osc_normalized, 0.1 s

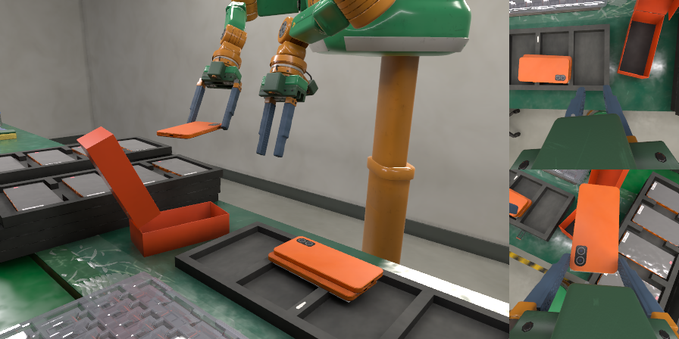R 379 106 196, 25 53 -81, 91 -41 1, 75. L 253 274 172, 22 35 -91, 76 -65 -6, 28. Camera 317 967 331, -5 -96 -27, -100 5 1

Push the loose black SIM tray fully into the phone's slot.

[0.000, 0.000, 0.000, 0.000, 0.000, 0.000, -0.61, -0.077, 0.024, -0.108, 0.056, -0.095, -0.033, 0.30]
